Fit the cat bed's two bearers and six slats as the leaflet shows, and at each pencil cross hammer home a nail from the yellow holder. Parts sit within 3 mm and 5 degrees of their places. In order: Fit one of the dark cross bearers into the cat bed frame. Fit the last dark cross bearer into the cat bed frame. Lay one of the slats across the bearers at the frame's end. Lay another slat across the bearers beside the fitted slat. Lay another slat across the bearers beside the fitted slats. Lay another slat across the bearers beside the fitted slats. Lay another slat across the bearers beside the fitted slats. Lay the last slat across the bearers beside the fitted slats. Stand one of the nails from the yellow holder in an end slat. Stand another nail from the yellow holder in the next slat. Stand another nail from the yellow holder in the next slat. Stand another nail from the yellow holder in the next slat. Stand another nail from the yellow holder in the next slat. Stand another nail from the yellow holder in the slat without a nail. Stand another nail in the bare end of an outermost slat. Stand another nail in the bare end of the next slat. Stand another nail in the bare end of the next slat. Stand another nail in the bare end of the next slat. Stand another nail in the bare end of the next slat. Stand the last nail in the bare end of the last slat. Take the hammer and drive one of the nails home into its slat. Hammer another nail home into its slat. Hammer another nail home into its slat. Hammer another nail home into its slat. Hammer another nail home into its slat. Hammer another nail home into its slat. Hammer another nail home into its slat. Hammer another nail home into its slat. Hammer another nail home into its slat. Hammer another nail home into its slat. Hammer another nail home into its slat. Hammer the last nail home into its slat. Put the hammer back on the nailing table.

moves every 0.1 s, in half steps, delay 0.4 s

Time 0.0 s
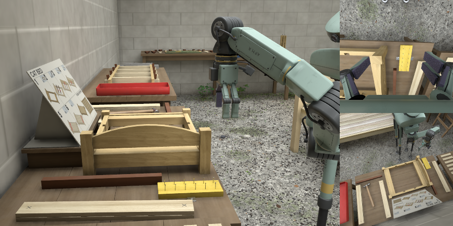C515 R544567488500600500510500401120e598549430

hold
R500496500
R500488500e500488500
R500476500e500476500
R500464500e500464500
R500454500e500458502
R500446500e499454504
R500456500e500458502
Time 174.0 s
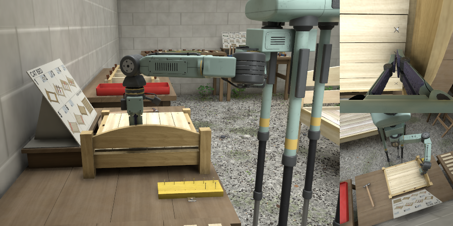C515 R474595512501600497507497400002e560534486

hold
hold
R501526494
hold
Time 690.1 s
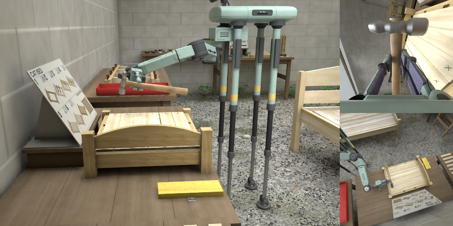C515 R469574615520509402488599507022e540536688

R509570509501502484500
R466376470491500541500
R493442493502498514500
R535626534506500460500e499542496
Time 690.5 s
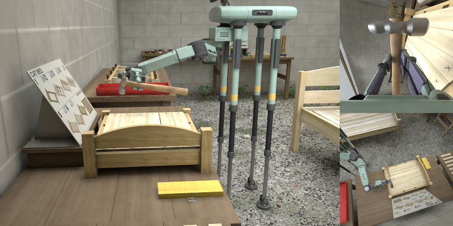C515 R469574615519509402489599507022e540536688

R510574512501502482500e500516498
R468380471494500538500
R493446493502498512500
R535626532506500460500
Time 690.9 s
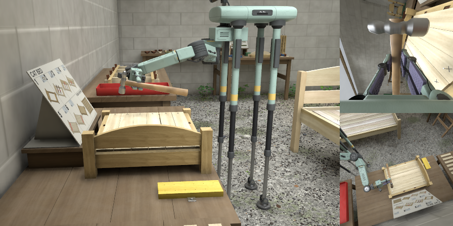C515 R469574615520509402487599507022e540537688

R509568509501502484500
R470380471494500540500
R493446493500498514500
R535628532506500460500e499544496
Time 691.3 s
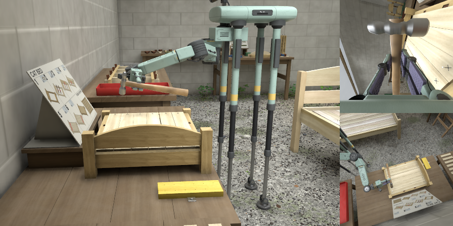C515 R469574615519509402488599507022e540536688

R508572511501502482500e500518498
R468378471494500540500e503454507
R491444493502498514500e502480502
R535628532506500460500e495548495
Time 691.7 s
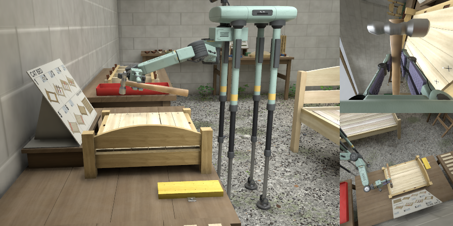C515 R469574615520509402488599507022e540537688

R510574512501502482500
R467374468493500541500
R495446493502498514500
R537630532506500460500
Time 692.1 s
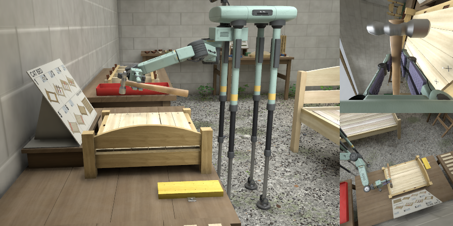C515 R469575615520510402488599507022e540536688

R510574512501504482500
R466368470494500540500
R482374489500498524500e501442508
R519534533505500470500
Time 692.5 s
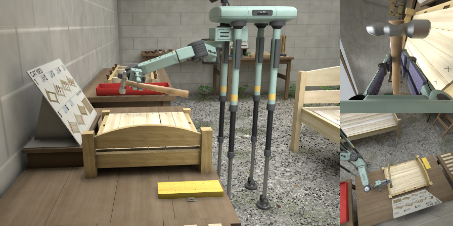C515 R469574615520509402487599507022e540536688

R523612536503502456500
R514572516
R507528505
R504512501502500500500
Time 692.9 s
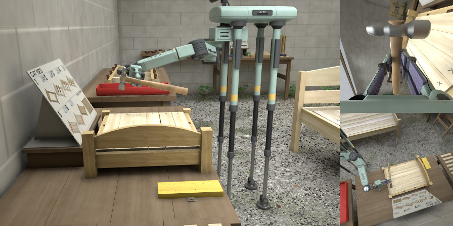C515 R467566615519509402484599506022e540534689

R500504500
hold
hold
hold
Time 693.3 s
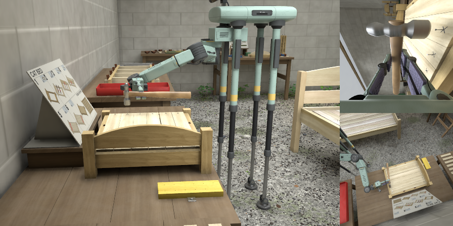C515 R469579618520506402499600506022e539539688

R514500504500496500500
R527500508500490500500
R545500511500484500500
R554500515500480500500
R548500514498482500500
